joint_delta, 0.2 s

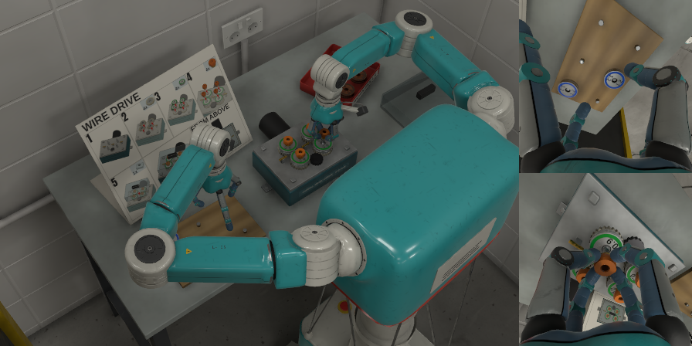R joints 83 35 -62 114 -89 100 -164, 357 -67 141, 0 -1 -100, 19 98 -1, 20, tips 0 -17 122, 17 0 122, 0 16 122, -17 0 122. L joints 73 74 -58 125 -83 93 -42, 378 273 149, 1 0 -100, -33 -94 0, 60, tips 0 36 123, 90 0 114, 0 -37 123, -96 0 109. Torso joints 407. Base. Camera -375 769 1453, 46 -38 -80, -66 -75 -1

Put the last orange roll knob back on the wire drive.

R493501496505488492433486t500518490i474500483m500473483r526500484 L500500500500500500500500t500500499i504500496m500500500r500500500 B500500500
